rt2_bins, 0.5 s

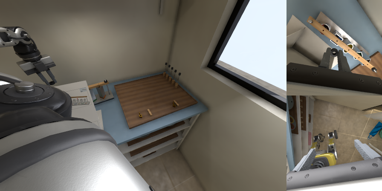R 248 -203 406, 0 0 -100, 0 -100 0, 110. L 90 700 226, 0 0 -100, 99 10 0, 20. Base. Head 43 44. Camera 99 57 540, 53 49 -69, 68 -73 0

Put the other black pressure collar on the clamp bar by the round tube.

0 127 127 128 128 128 128 0 130 128 128 129 128 128 233 94 127 143 128 128
